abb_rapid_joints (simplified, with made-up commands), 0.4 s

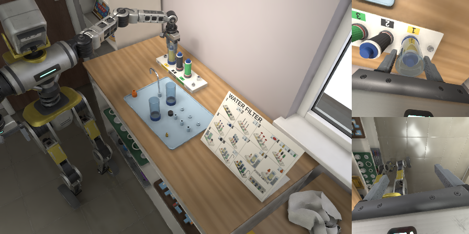R joints -12 112 32 132 -61 89 -129, 288 -283 298, 0 0 -100, 0 -100 0, 110. L joints 80 106 -95 52 -79 80 -157, 130 759 143, 0 0 -100, -98 19 0, 63. Torso joints 452. Base. Camera 1129 -305 1111, -45 50 -74, 74 67 0
T_ROB_R: MoveAbsJ [-11.7,111.9,32.3,132.3,-61.2,89.2,-129.4], v10, fine, tool0;
T_ROB_R: g_MoveTo 110.0;
T_ROB_L: MoveAbsJ [79.6,106.4,-94.7,52.0,-78.6,80.3,-156.6], v10, fine, tool0;
T_ROB_L: g_MoveTo 62.7;
Set_torso [452.1];
Set_base [0.0,0.0,0.0];

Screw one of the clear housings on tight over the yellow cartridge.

T_ROB_R: MoveAbsJ [-11.5,112.0,32.5,132.1,-60.9,89.4,-129.4], v10, fine, tool0;
T_ROB_L: MoveAbsJ [77.3,106.2,-93.6,51.5,-77.4,80.1,-108.2], v30, fine, tool0;
Set_torso [450.7];
